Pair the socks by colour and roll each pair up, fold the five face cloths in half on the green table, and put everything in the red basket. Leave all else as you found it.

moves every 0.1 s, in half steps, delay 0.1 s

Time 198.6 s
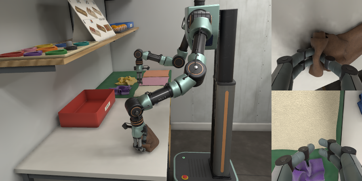C518 R501627685500600500483500401008t500487645i512512647m488511646e578586673 L499648483511597521544477587008t500513646i512488647m488486647e564564495

L505500505507500497500t500493499i500506500m500506500
L505498507505500497500t500498499i500507499m500506499
L505498505502500498500i500508499m500508499
L504500503i500503499m500508499
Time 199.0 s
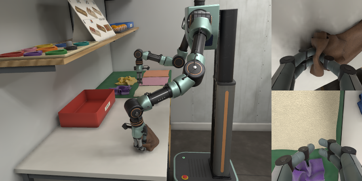C518 R501627685500600500483500401008t500487645i512512647m488511646e578586673 L499647484513596525544472586006t500513647i512491648m488489648e563564495

Lm500508499
Lm500508498
Lt500494498i500505498m500504498
Lt500491496i500508497m500506497
Lt500488495i500510496m500508496
Lt500487495i500510496m500510496
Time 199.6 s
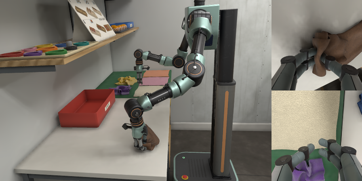C518 R501627685500600500483500401008t500487645i512512647m488511646e578586673 L499648484513596525544472586004t500514647i512493647m488493648e563564495

hold
Lm500509496
L502496502
L502494500498500502500
L502488498493500503500
L502480498487500506500
L502472500480500511500
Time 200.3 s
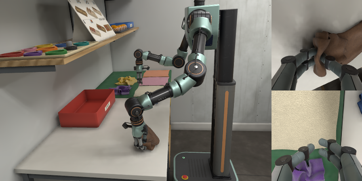C518 R501627685500600500483500401008t500487645i512512647m488511646e578586673 L499647484512597523544474586004t500514647i512493647m488493647e564563494

L502466500475500514500
L504466503473500514500
L503468505473500514500
L503472507473500514500
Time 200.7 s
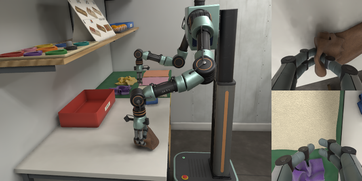C518 R502627685500600500483500401008t500487645i512512647m488511646e578586673 L499640484502600504545496589004t500514647i512493648m488493647e573559488

L505476507473500514500
L505480509473500514500
L506480511473500514500
L508482514473500514500
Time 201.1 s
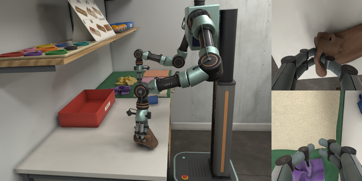C518 R501627685500600500483500401008t500487645i512512647m488511646e578586673 L499636485492598484545518588004t500514646i512493648m488492647e579555484

L508486514473500515500
L507490518473500514500
L509494520474496512500
L510500524473494514500
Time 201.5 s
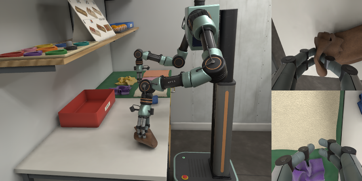C518 R502627685500600500483500401008t500487645i512512647m488511646e578586673 L500634487483592465542539582004t500513646i512493648m488492648e584558486

L513502529471492513500
L515504531474490512500
L512504533476490510500
L512508533476490510500
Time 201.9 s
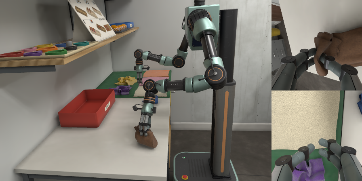C518 R501627685500600500483500401008t500487645i512512647m488511646e578586673 L503634492478582448532557576004t500513646i512493648m488492648e590571499

L512508533478490510500
L513512531481492507500
L511516528483492505500
L510520526487492504500
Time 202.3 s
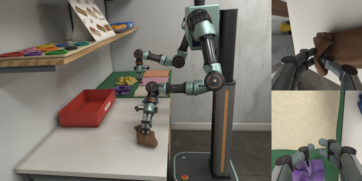C518 R501627685500600500483500401008t500487645i512512647m488511646e578586673 L505637499478572435524569568004t500513646i512493648m488492648e595583518

L510520524489492504500
L509520520489494504500
L509518516491496505500
L506512511493496503500
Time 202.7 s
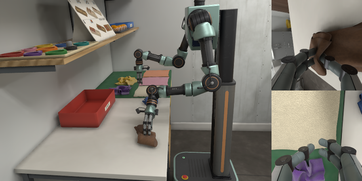C518 R501627685500600500483500401008t500487645i512512647m488511646e578586673 L506641503479567429519574564003t500513646i512493648m488492648e595587531

L505508507
L503504505
hold
hold
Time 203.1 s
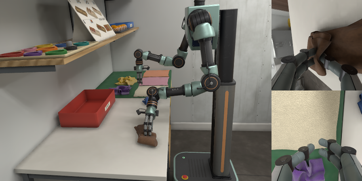C518 R501627685500600500483500401008t500487645i512512647m488511646e578586673 L507643505480565426517576562003t500513646i512493648m488492648e596588535

hold
hold
L500498500
hold
hold
L502498498
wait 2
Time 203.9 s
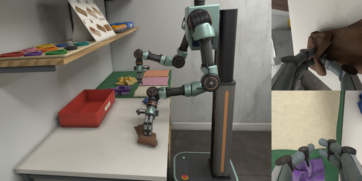C518 R501627685500600500483500401008t500487645i512512647m488511646e578586673 L507643505480565426517576562003t500513646i512493648m488492648e595588535

L502498500500496500500
L502496502502492500500t500493497i500505497m500505497
L500494502504490501500t500501498i500496498m500496498
L500492502504490499500t500507499i500489499m500490499
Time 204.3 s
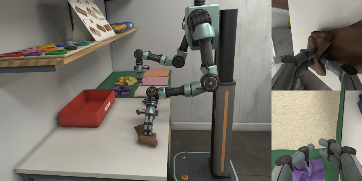C518 R502627685500600500483500401008t500487645i512512647m488511646e578586673 L507643504481565426516576563003t500513646i512493648m488492648e594588535

Lt500508500i500488499m500489499
Lt500508500i500490500m500490500
Lt500504500i500495500m500495500
Lt500501500i500499500m500499500
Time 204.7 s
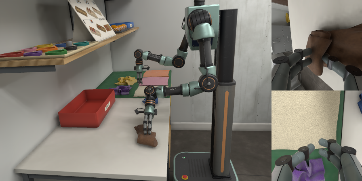C518 R501627685500600500483500401008t500487645i512512647m488511646e578586673 L507642505486567427513575565020t500519645i512483646m488482646e593588535

hold
hold
L504500503506500499500
L503500507514500499500
L504498513523500496500
